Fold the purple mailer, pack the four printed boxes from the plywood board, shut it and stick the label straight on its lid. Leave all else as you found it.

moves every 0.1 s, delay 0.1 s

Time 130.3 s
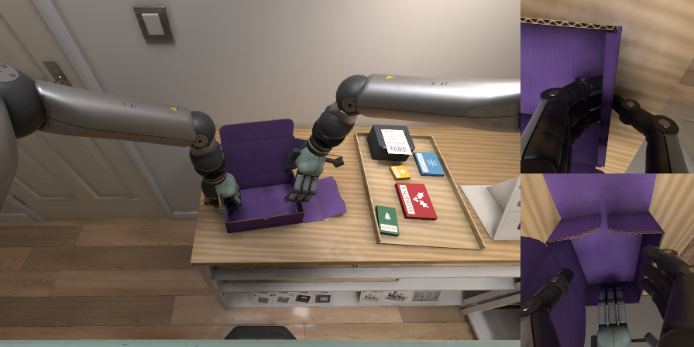C553 R523649356466594495515500401084t500448645i523550647m500550647r477550647e600553314 L474668348507600502402508484003t500512641i523492645m500491644r477491644e415553319 E500553

hold
hold
R500501500
hold
hold
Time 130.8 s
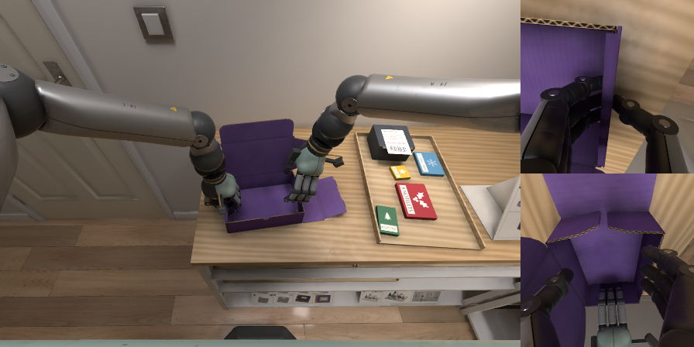C553 R523650356466594495515500401084t500448645i523550647m500550647r477550647e600553314 L474668348507600502402508484003t500512641i523492645m500491644r477491644e415553319 E500553

hold
R520503501500500498500t500504500i500497500m500497500r500497500
R541506502501500495500t500507500i500493500m500493500r500493500
R549507504501500494500t500510500i500490500m500490500r500490500
R547507505501500494500t500510500i500489500m500489500r500489500
R546508508500500494500t500508500i500488500m500488500r500488500
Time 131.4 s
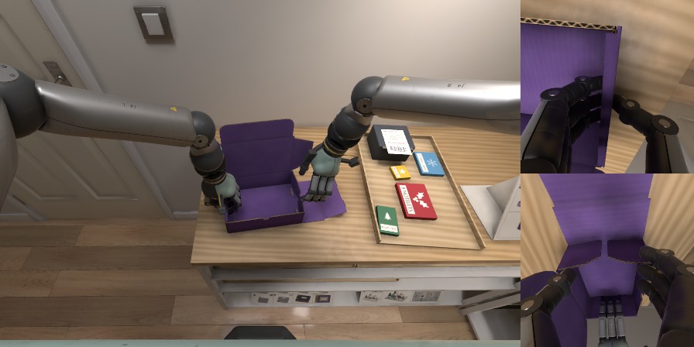C553 R537652357472596496515501401073t500453645i523544647m500544647r477544647e606552311 L474668348507600502402507484003t500512641i523492645m500491644r477491644e415553319 E500553

R544509512500500494500t500506500i500488500m500488500r500488500
R543510514501500494500t500507500i500488500m500488500r500488500
R543511516501500494500t500509500i500489500m500489500r500489500e499497502
R542512517501500494500t500511500i500495500m500495500r500495500e495499503
R538513518501500494500t500512500i500495500m500496500r500496500
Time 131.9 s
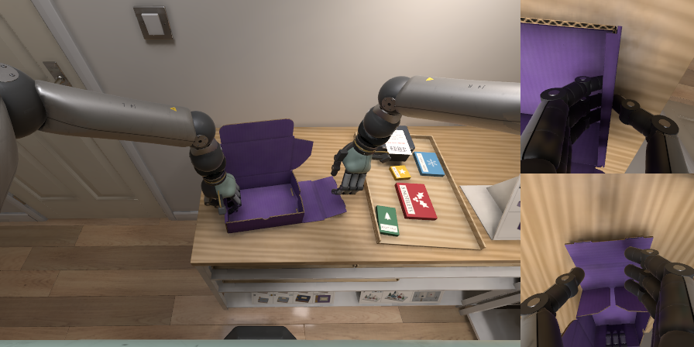C553 R562657364483598497515500401046t500464645i523528647m500527647r477527647e609551309 L474668348507600502402507484003t500512641i523492645m500491644r477491644e415553319 E500553

R528517513501500495500t500508498i500495499m500495499r500495499
R515520508501500497500t500501500i500498500m500498500r500498500
R502524504t500502500
R495525500500500499500t500506498i500497499m500497499r500497499
R494516499t500517495i500492498m500492498r500492498
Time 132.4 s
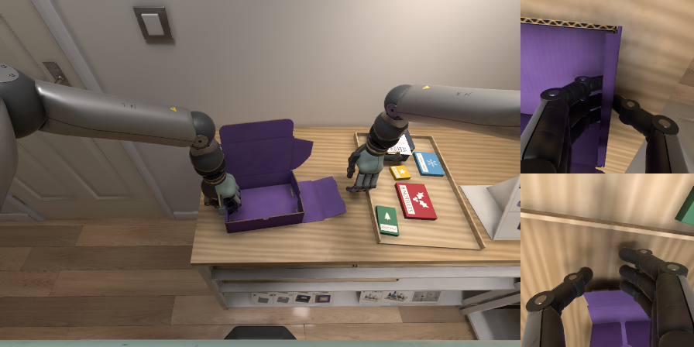C553 R575667370489599498515500401032t500473645i523523647m500523647r477523646e606556311 L474668348507600502402507484003t500512641i523492645m500491644r477491644e415553319 E500553

Rt500501500i500501500m500501500r500501500
R499500499i500503501m500503501r500503501
hold
R499500499
R494499496500500502500
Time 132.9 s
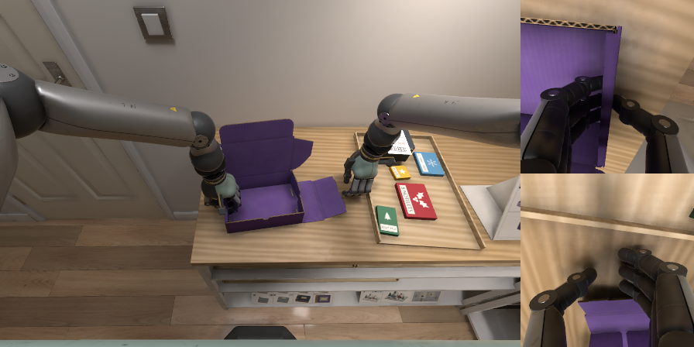C553 R574672370490599498516500401026t500478644i523522646m500522646r477522646e604559312 L474668348507600502402507484003t500512641i523492645m500491644r477491644e415553319 E500553

R488499491499500505500
R487498492498500510500
R488497496498500515500
R486497498498500519500
R482498497498502519500
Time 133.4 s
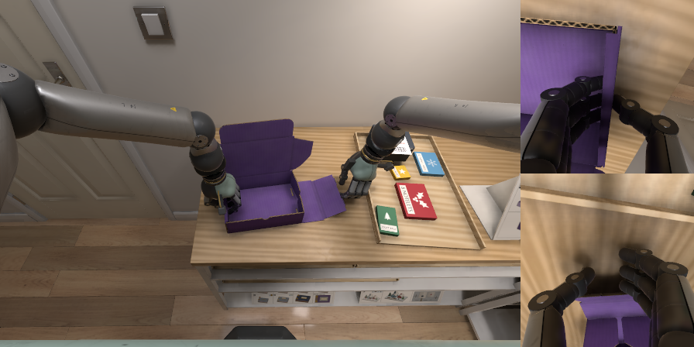C553 R570671367479598497515500401029t500476644i523523647m500523647r477522646e608560309 L474668348507600502402507484003t500512641i523492645m500491644r477491644e415553319 E500553

R472498495499513512500
R466498492499525504500r500503501
R477490495500527498500
R489485496500525495500
R493484497499523494500r500501500
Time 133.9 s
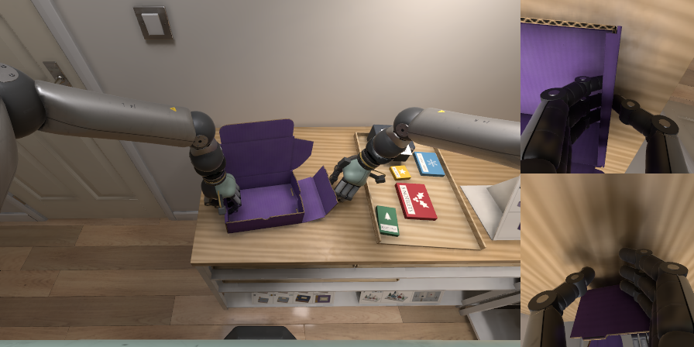C553 R557668365460591505487499401029t500476645i523523647m500523647r477523647e617565302 L474668348507600502402508484003t500512641i523491645m500491644r477491644e415553319 E500553

R492485497498523494500
R489485497498523494500e498493503
R487485497497523494500e492492509
R485487496495523493500
R484488495495523493500
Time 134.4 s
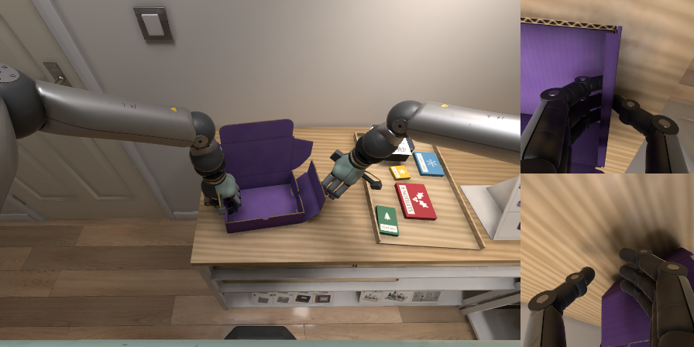C553 R553659363474595517446500416030t500475645i523523647m500523647r477524647e618562301 L474668348507600502402507484003t500512641i523491645m500491644r477491644e415553319 E500553

R482488495494524494500r500499500
R481490495494523495500
R481493495493522495500
R482496496492520496500r500501500
R487499496491518502500
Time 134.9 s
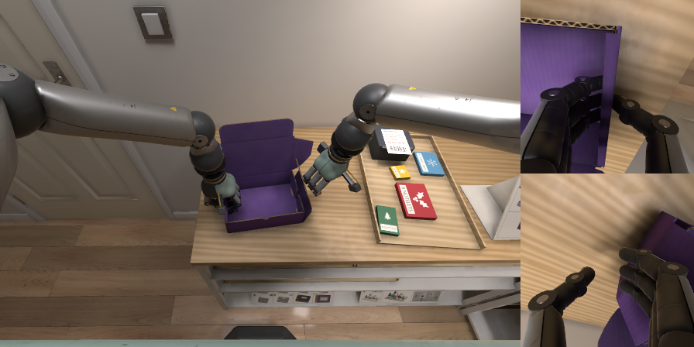C553 R544654360491599514415500447030t500475645i523523647m500523647r477522647e608560310 L474668348507600502402507484003t500512641i523491645m500491644r477491644e415553319 E500553

R492501497489517509500
R495502497488516513500 Lt500474486i500513494m500514495
R495502498489515514500r500502501
R494502498491511516500
R493501499493507519500r500503501
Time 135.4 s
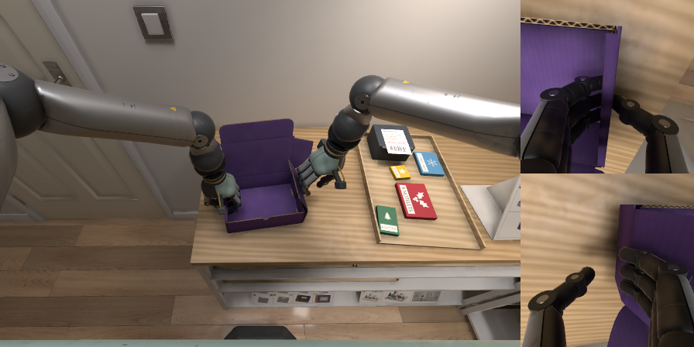C553 R539654358477597498405478478030t500475645i523523647m500523647r477522646e606564310 L474668348507600502402507484003t500512641i523491645m500491644r477491644e415553319 E500553

R493500499495503521500r500502500
R493500499496501523500e514513486
R491501498497500524500
R488503498497500522500r500502500
R485505498
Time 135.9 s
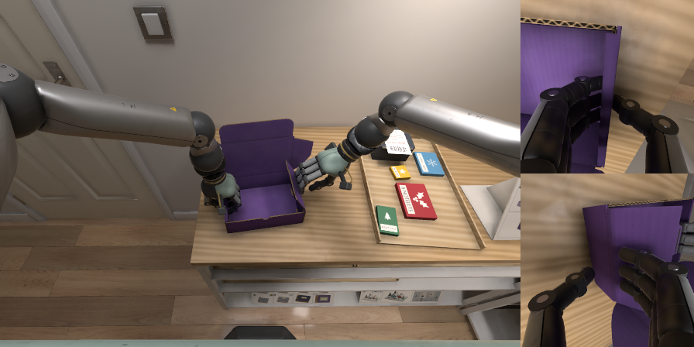C553 R535654357441580491421440488029t500475645i523522647m500522646r477522646e614572303 L474668348507600502402507484003t500512641i523491644m500491644r477491644e415553319 E500553

R484506498500500500500
R485506497502500488500m500502500r500503500
R488506497503500479500m500503501r500502501
R492505498503499476500i500502500r500499500
R493505499503499475500
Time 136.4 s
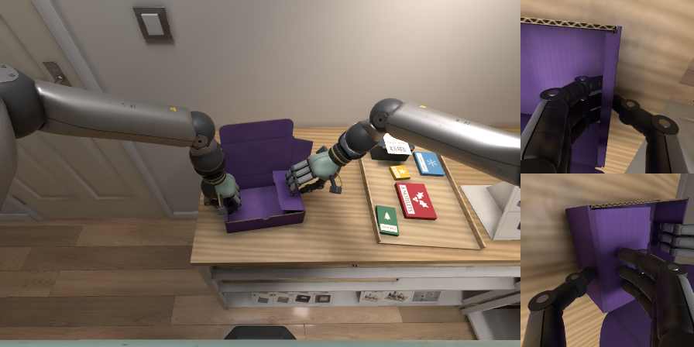C553 R528656356445583492418444488029t500475645i523522646m500522646r477525646e610573305 L474668348507600503402507484003t500512641i523491644m500491644r477491644e415553319 E500553

R494507499504500474500
R496507499504500475500
R496507499504499475500i500499500e455483524
R496508499504500475500i500499500m500499500e448478524
R497507500504500475500t500504499i500498500m500497499r500498500e441478521
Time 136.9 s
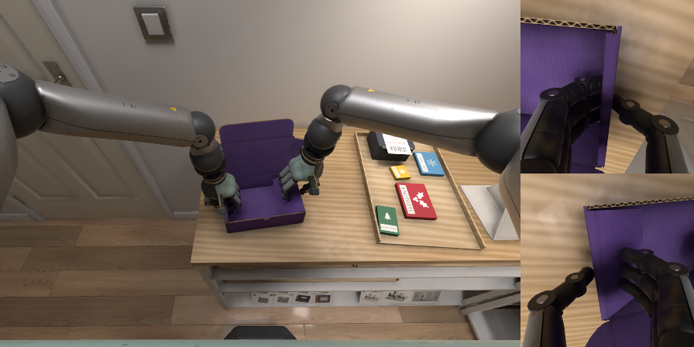C553 R526660356486599497402486485032t500475645i523524646m500524647r477523646e592566317 L474668348507600502402507484003t500512641i523491644m500491644r477491644e415553319 E500553

R498507500503500476500t500506499m500496499e438481516
R499504501503500484500i500498499e457490509
Rt500507499r500498500e482497503
R502500501t500507498i500498499
Rt500506498i500499500m500499500
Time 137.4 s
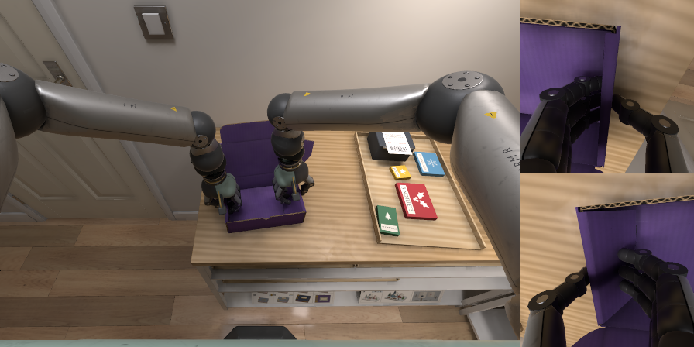C553 R526662356517599502403517485029t500475645i523521646m500522646r477522646e571559323 L474668348508600503402508484003t500511641i523491645m500491645r477491644e416553319 E500553

Rt500504499i500500501
R500500501500500499500t500502500i500501501m500499500r500499500
Rt500504499i500499500m500498500r500497499
R501501500501500495500t500511497i500495499m500495499r500494499e485497502
R503502501502500490500t500512496r500494498e471493503
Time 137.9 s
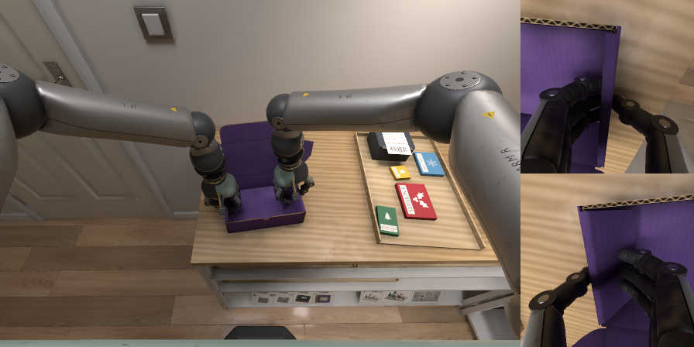C553 R526663356517599502403517485028t500476645i523522646m500522646r477522647e571559323 L474668348507600503402508484003t500512641i523491644m500491645r477491644e415553319 E500553

R504502501502500489500t500513496i500494498m500493498r500493498e468490502
R504501501501500490500t500512496i500493498m500492498r500492498e469492501
R503501501501500493500i500493498m500492498e478495499
R503501501t500510496i500493498m500492498r500492498
R505501501t500512496e495495500
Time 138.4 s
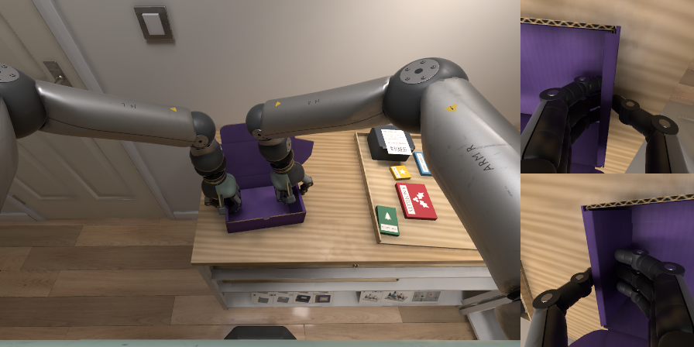C553 R528663356533594505407533486019t500482643i523518645m500519646r477519646e557554324 L474668348508600503402508484003t500511641i523491645m500491645r477491644e416554319 E500553

R505501501500500499500t500513495i500493498m500492498r500492498e495496500
Rt500513495i500492498m500491498r500491498e495499501
hold
R504501500t500514494i500491497m500490497r500490497
Rt500515493
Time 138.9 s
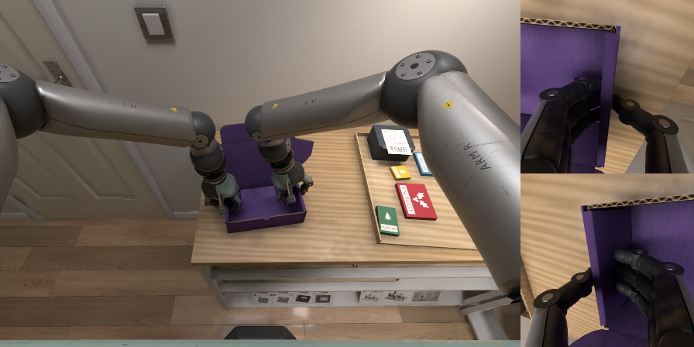C553 R528663356533594505407533485018t500483644i523517645m500518646r477518646e556552324 L474668348508600503402508484003t500511641i523491645m500491645r477491644e416553319 E500553

R504501501500500500500
R505500501499500505500t500517493i500490497m500489497r500489497
R506500500498501510500
R506499500498501513500t500518492i500488497m500488496r500487496
R505499500498500514500t500518492i500487496m500486495r500486495
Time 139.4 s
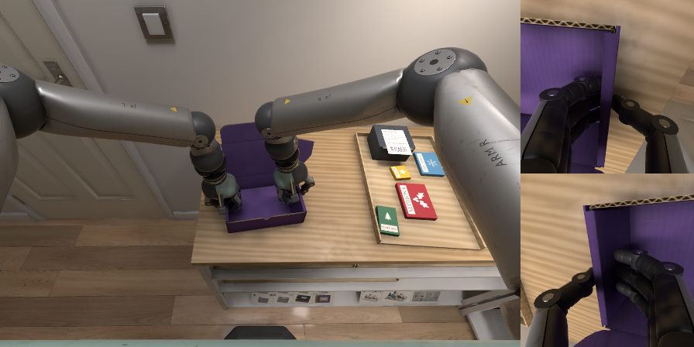C553 R529663356525597504404525485016t500484643i523517645m500518646r477518646e563551324 L474668348508600502402508484003t500511641i523491645m500491645r477491644e416553319 E500553

R505499500498500515500t500519491m500486495r500485494
R505499500498500515500t500519491i500486495m500485495
R505499500497500514500
R504498500498500513500t500519490i500485494m500485494r500485494
R503499500499500509500
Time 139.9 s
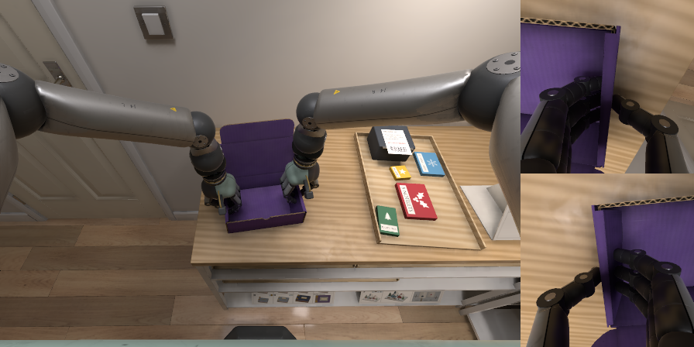C553 R529663356497600499401497485011t500487642i523515646m500516646r477516646e583552321 L474668348507600502402508484003t500511641i523491645m500491645r477491644e415553319 E500553

R502499500t500520490i500484494m500484494r500484494
hold
Rt500521489i500483493m500483493r500483493
R501499500500500498500t500516492i500487495m500487495r500487495
R499500500501500492500t500506498i500496499m500496499r500496499
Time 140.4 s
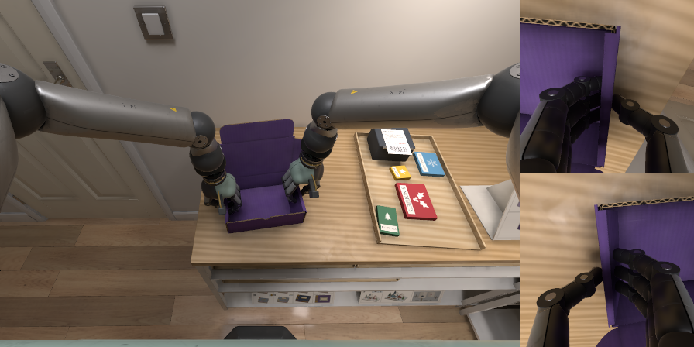C553 R529663356490599498402489485010t500488642i523515646m500515646r477515646e588552319 L474668348508600502402508484003t500511641i523491645m500491645r477491644e415553319 E500553

R496500499502500486500t500499500i500501500m500501500r500501500
R494501499503500482500e453495511
R493502499503500481500i500501500m500501500r500501500
R492502499502500482500t500501499i500502500m500501500r500501500
R492502499502500483500t500500499i500504500m500504500r500504500
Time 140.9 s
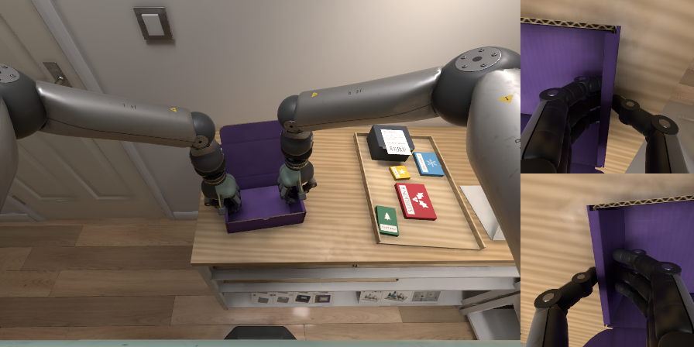C553 R528663356515599502402515485016t500483643i523516646m500516647r477516646e570551323 L474669348507600502402508484003t500511641i523491645m500491645r477491644e415554319 E500553

R493501499502500489500i500504500m500505500r500505500
Rt500502498
Rt500505497
Rt500506497
Rt500505499i500498500m500498499r500499500
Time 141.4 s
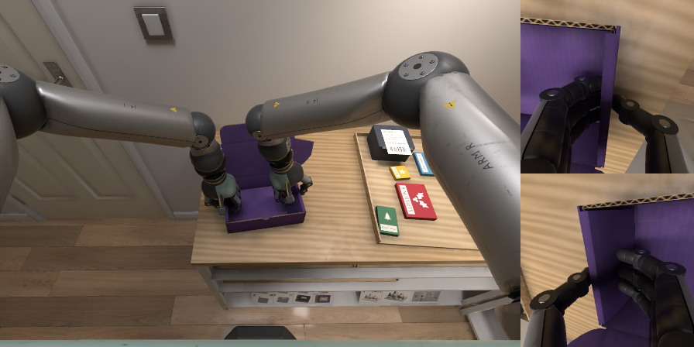C553 R527663356531595504406531486025t500478644i523520646m500521647r477521646e556553324 L474669348507600502402508484003t500511641i523491644m500491645r477491644e415554319 E500553

R500501500500500497500t500516494i500491497m500490497r500491498
R501501500501499493500t500528487i500484494m500483494r500485495
R502501500501499492500t500531484i500483494m500483494r500483494
R503502500501500493500t500530484i500484494m500484494r500484494
R504502500m500484495
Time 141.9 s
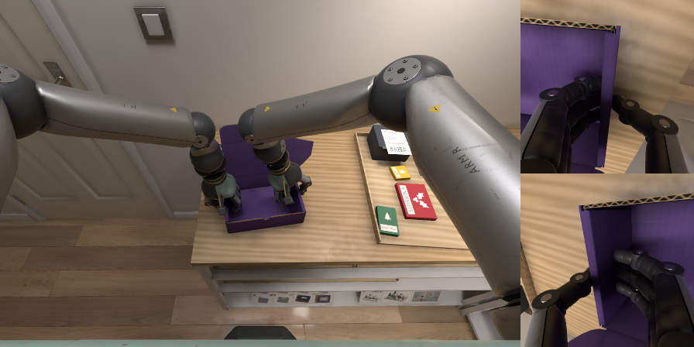C553 R527664356538592506409538486018t500482643i523517645m500517645r477518645e551554323 L474669348508600502402508484003t500511641i523491645m500491645r477491644e415554319 E500553

R503501500500500497500i500485495
R500501499t500525486i500487496m500487496r500488496
R500501499
hold
hold
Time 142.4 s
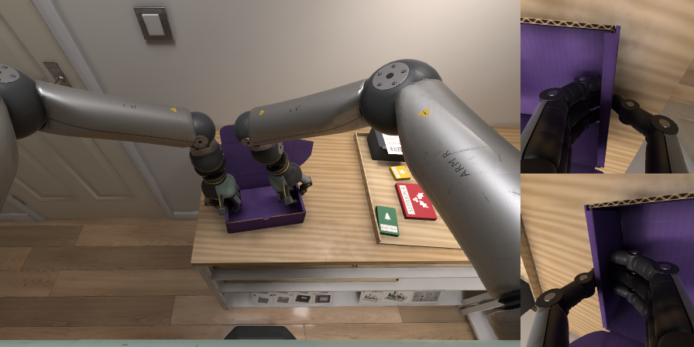C553 R529664356541591506410542486007t500488642i523512644m500512644r477512644e549555323 L474669348507600502402508484003t500511641i523491645m500491645r477491644e415554319 E500553

R501503500500500502500
R501505500500500504500
R501507499500500504500
R501509499499500505500
R501511500498500505500
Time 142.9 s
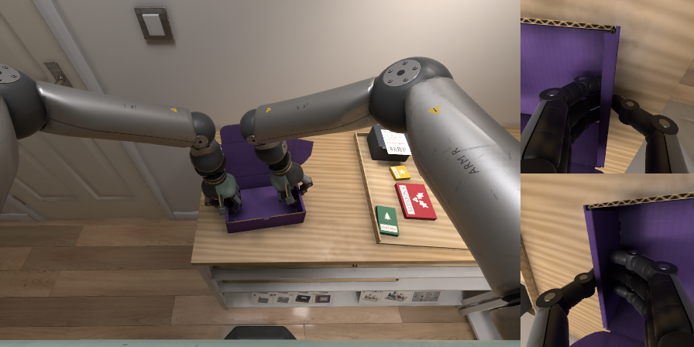C553 R529664357537593506408538487006t500487642i523510644m500511644r477511644e553554324 L474669349508600503402508484003t500511641i523491645m500491645r477491644e415554319 E500553

R501512499499499505500
R501512499
R501511499499500501500
hold
hold
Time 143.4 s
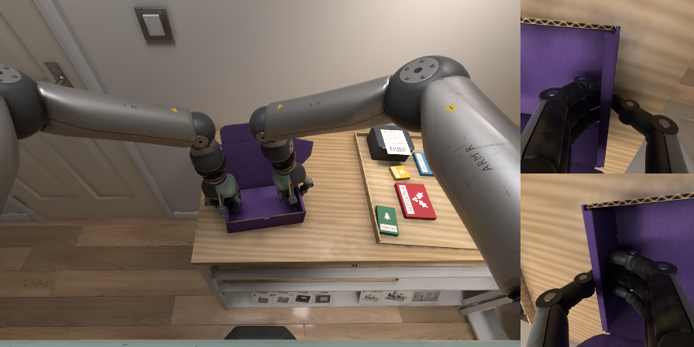C553 R529665357531595505406531486005t500487642i523509643m500510643r477510643e557554325 L474669349508600503402508484003t500511641i523491645m500491645r477491644e416554320 E500553

hold
hold
hold
R501513499500500499500
R501515499500500497500
R501517499500500497500
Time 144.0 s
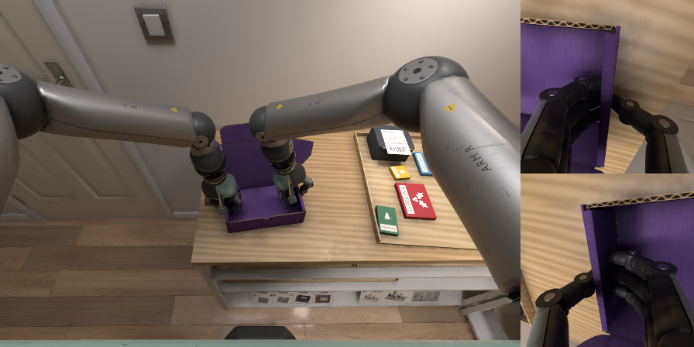C552 R528665357531595505406532486005t500487642i523509643m500509643r477509643e557554325 L474669349508600503402508484003t500511641i523491645m500491645r477491644e416554320 E500553

R501518499500500497500
R502517499
hold
hold
Rt500520490i500495499m500495499r500496500
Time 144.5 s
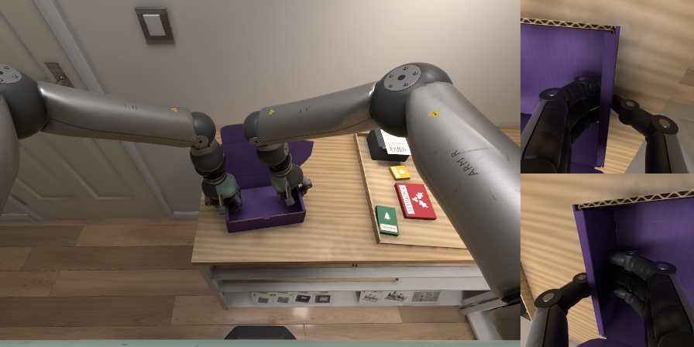C552 R528667358535593506408536486005t500485642i523508642m500508642r477508642e554556325 L474669349508600503402508484003t500511641i523491645m500491645r477491644e416554320 E500553

Rt500506501i500508504m500509505r500512507
Rt500476509i500535510m500534509r500538510
Rt500449506i500551508m500551507r500554506
Rt500443501i500549502m500548502r500551499
Rt500456496i500536499m500536499r500543497
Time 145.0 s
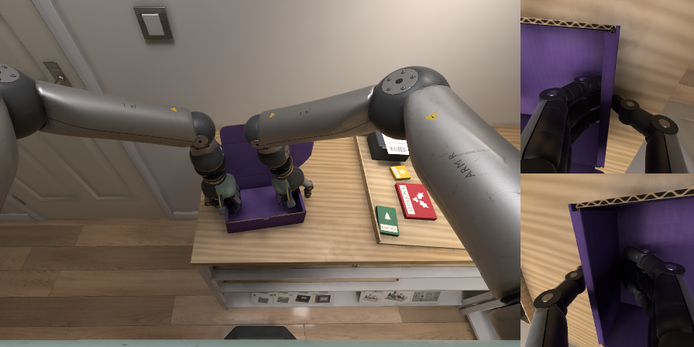C553 R529669357536593505408536487042t500469650i523529651m500529651r477528651e553557324 L474668348507600502402508484003t500511641i523491645m500491645r477491644e415554319 E500553

R495510497499499500500t500477494i500529496m500528496r500535494
Rt500488496i500526495m500526495r500532493
Rt500493497i500528493m500528493r500534491
R492506496t500500499i500519494m500518494r500518494 L500511496t500487494i500507497m500508497r500507497
R487494495t500505499i500512495m500511495r500514495 Lt500501500i500501500m500501500r500501500
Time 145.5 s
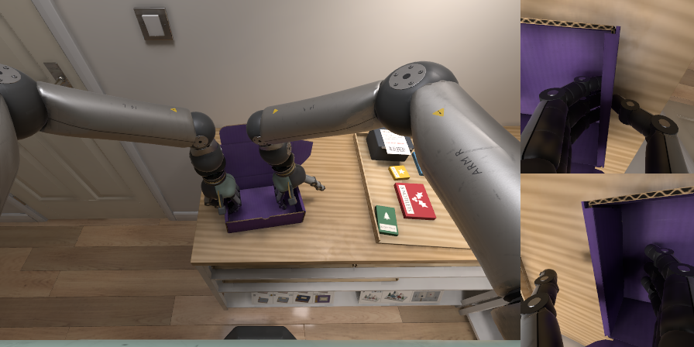C552 R529667358534594506407535487116t500425646i523558651m500559650r477556651e555556325 L474669349507600503402508484003t500511641i523491645m500491645r477491644e415554320 E500553

R487481496t500509499e485486500 Li500499500m500499500r500499500
R487469498t500503499i500498499m500498499r500499498e485472499 L499508496
R495467494500501499500t500504499r500498499e494470498 Lt500501500m500499500
R506470490500502501500t500505500i500499500m500498500r500499500e510473499 Li500499500r500499500
R523476486500504503500t500501500m500499500e526473499 L501492497t500505501i500495500m500495500r500495500
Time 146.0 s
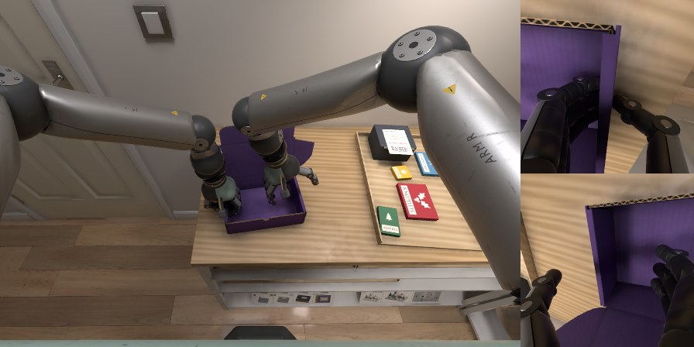C553 R525653354535593505407535486113t500433645i523564647m500564646r477564646e552544322 L474670346507600501402507484008t500514641i523489645m500488646r477489645e416554318 E500553

R539481482500506504500e544474497 L500480499t500513502i500486501m500487500r500487501
R550487479500507505500t500499500r500499500e556481494 L499472500t500518503i500484501m500484501r500484501
R552490479500507505500e560487490 L498470498t500518503i500484501m500484501r500484501
R552493480501507505500e564494485 L495471495500501500500t500517502i500486501m500486501r500486501
R552496480501507505500e562501481 L490473490500502501500t500511501
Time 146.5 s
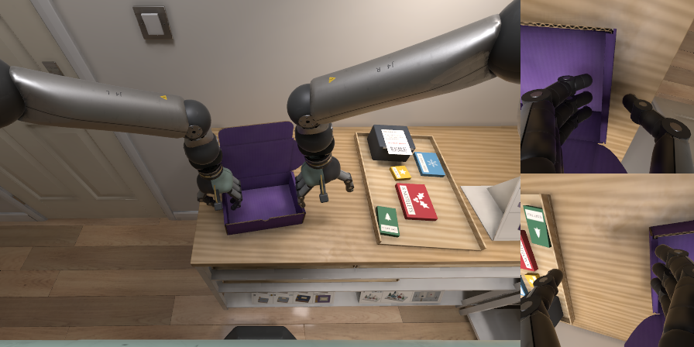C553 R547646344528596502404528497111t500435645i523564647m500563646r477564647e577532319 L473659346507600502402507484041t500530644i523472646m500472646r477472646e412548317 E500553

R553498480500507504500e561501476 L484475484499503502500t500506500m500494500
R552499481500507504500e556501472 L478478477499504502500t500501500r500497500
R552501481500507505500 L473480472500505502500
R550501482501507505500e554513462 L470482469500505503500
R551502482501507504500e552516457 L468482467499505503500
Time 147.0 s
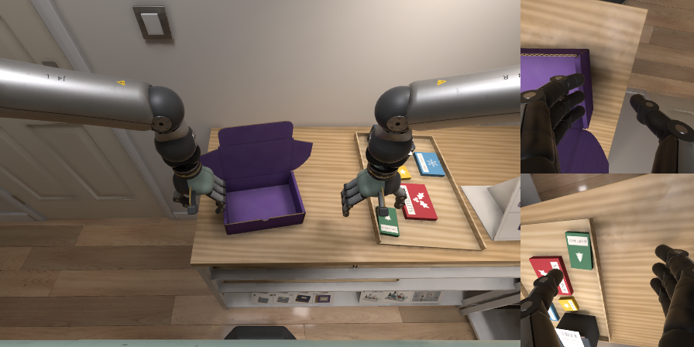C553 R576645335518598500402518511111t500435645i523564647m500563646r477564647e611532304 L462646335504600501400504492056t500538645i523464647m500464647r477464647e401538310 E500553

R553503481500507504500e549518452 L467481466499506503500
R552502481500507505500e541515450 L475486473500505503500
R552503482501507505500e536517447 L488494487
R552503482501507504500e530522448
R553503482501507504500 L501500501499500500500
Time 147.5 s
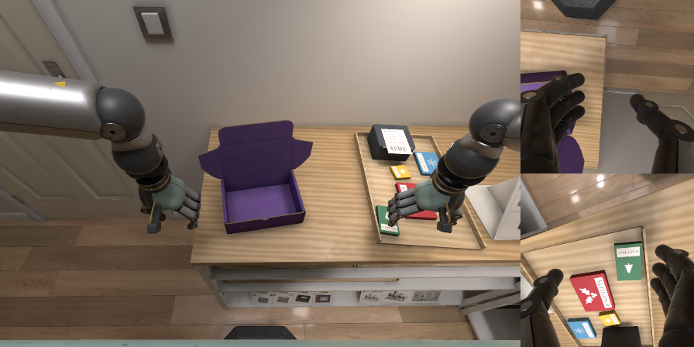C553 R605646326509600500403509524111t500435645i523564647m500563646r477564647e637541277 L450639323500600501400500499056t500538645i523464647m500464647r477464647e388533301 E500553

R553503482501507504500
R552502481501507504500
R550501481501506504500
R550501481500506504500
R538501486500505503500
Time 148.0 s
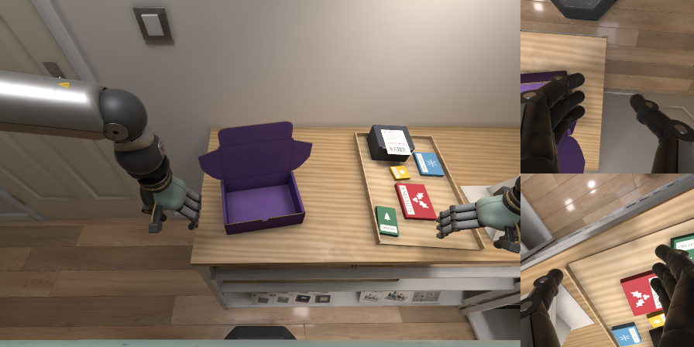C553 R634649316500600500407500536111t500435645i523564647m500563646r477564647e647552249 L450640323500600500400500499056t500538645i523464647m500464647r477464647e389533302 E500553

R517500493
hold
Rm500501500 L498500499
hold
hold
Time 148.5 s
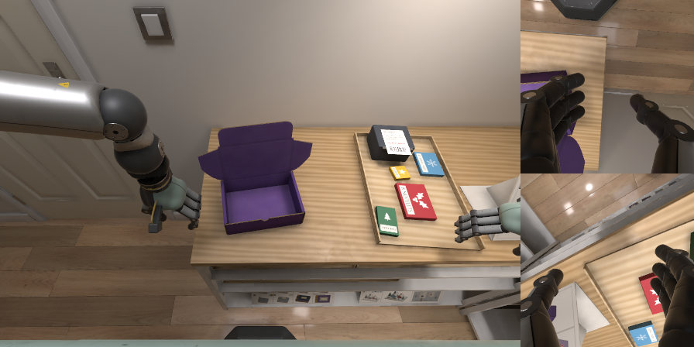C553 R642649313498600500408498539111t500435645i523564647m500564646r477564647e647554243 L450640323500600500400500499056t500538645i523464647m500464647r477464647e389533301 E500553

hold
R499498498 L500499498
hold
hold
hold
L499499499 B500498504
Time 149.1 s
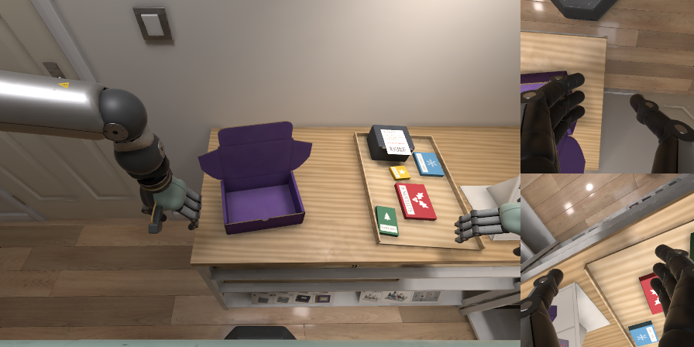C553 R642649313498600500408498539112t500435645i523564647m500564646r477564647e647554243 L450639323500600500400500499056t500538645i523464647m500464647r477464647e388533301 E500553

B500492516
B500484534
B501478549
B501473558
B501470563
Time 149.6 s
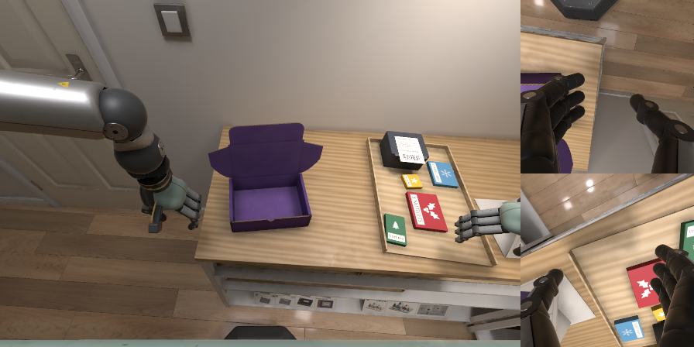C553 R642648313498600501408498539112t500435645i523564647m500564646r477564647e648554243 L450639323500600500400500499056t500538645i523464647m500464647r477464647e389533302 E500553

B501471563
B501474557
B501479547
B500486532
B500494515
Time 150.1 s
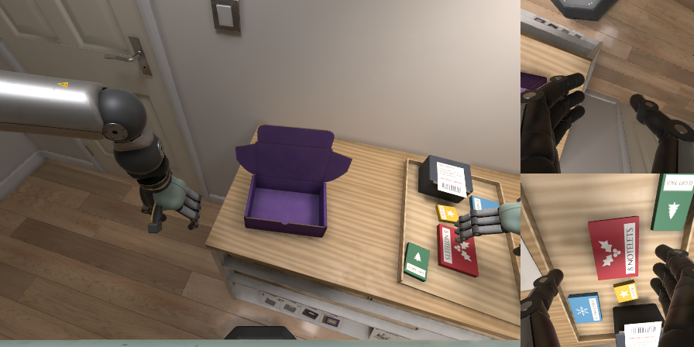C553 R641649313498600500408498539112t500435645i523564647m500564646r477564647e647554243 L450639323500600500400500499056t500538645i523464647m500464647r477464647e388533301 E500553

hold
hold
hold
hold
hold
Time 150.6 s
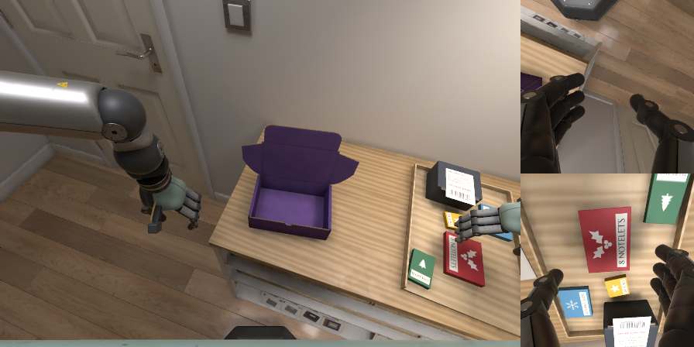C553 R642648313498600500408498539112t500435645i523564647m500564646r477564647e648554243 L450639323500600500400500499056t500538645i523464647m500464647r477464647e389533301 E500553

hold
hold
hold
R499510499t500499500i500501500m500501500r500501500
R499523500
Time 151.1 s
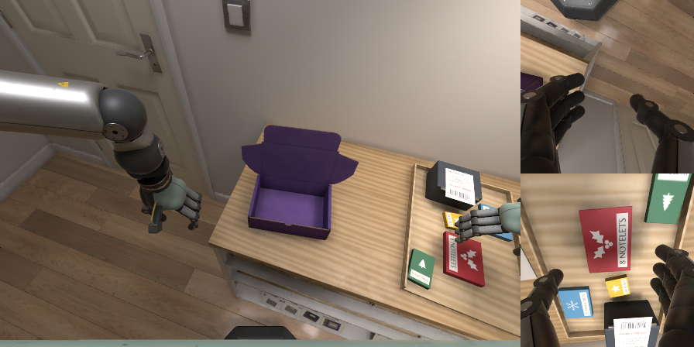C553 R641649313498600500408498539112t500435645i523564647m500564646r477564647e647554243 L450639323500600500400500499056t500538645i523464647m500464647r477464647e388533301 E500553

R500527501
R500525501501500500500t500499500r500501500
R499515499
hold
hold
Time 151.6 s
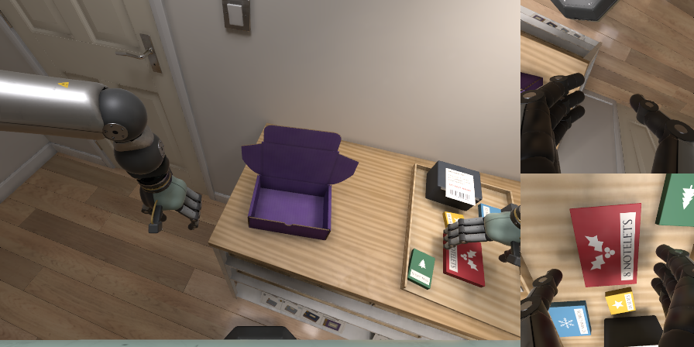C553 R642661313498600501408498539114t500433645i523565647m500565646r477565647e647554247 L450639323500600500400500499056t500538645i523464647m500464647r477464647e388533301 E500553

hold
hold
hold
R499499500
hold
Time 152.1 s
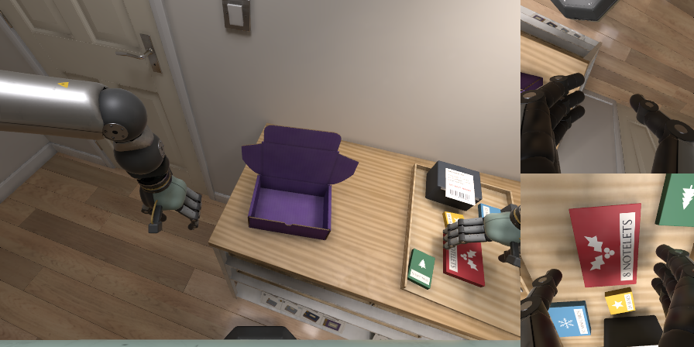C553 R642661314498600501408498539115t500433645i523565647m500565646r477565647e647554247 L450639323500600500400500499056t500538645i523464647m500464647r477464647e388533301 E500553

hold
hold
R498509501t500504500i500496500m500496500r500497500
R498519503t500505500i500495500m500494500r500495500e497503515
R499522502t500505500i500495500m500494500e497505515
R499519501i500495500m500494500r500495500e497505512
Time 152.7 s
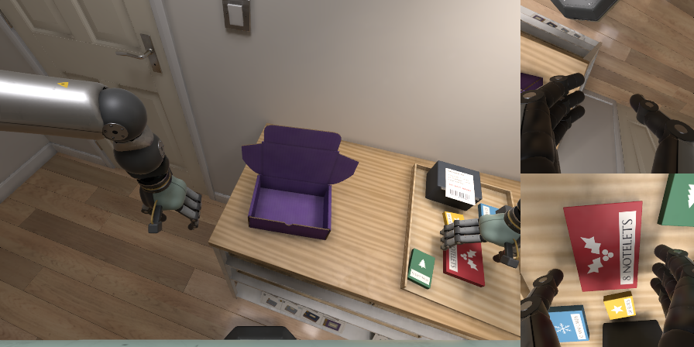C553 R641665315498600501408498539109t500436645i523562647m500562646r477563647e646554251 L450639323500600500400500499056t500538645i523464647m500464647r477464647e388533302 E500553

R499510500t500502500i500495500m500494500r500495500e497503506
Rt500502500i500495500m500494500r500495500
R500499498t500503500i500495500m500494500r500495500
Rt500503500i500495500m500494501r500495500
Rt500504500i500495500m500494501r500495500
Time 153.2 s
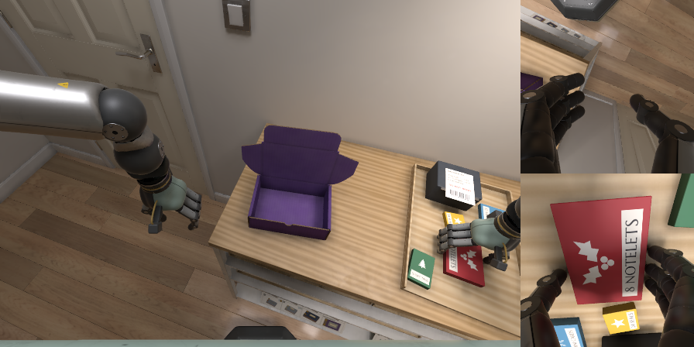C553 R641671315498600501408498539096t500440645i523555647m500554646r477556647e646556253 L450639323500600500400500499056t500538645i523464647m500464647r477464647e388533301 E500553

Rt500504500i500495500m500494500r500495500
R499499499t500504500i500495500r500495500
Rt500504500i500495500m500500499r500495500
Rt500499500i500495500m500501500r500495500
Rt500499500i500499500r500495500
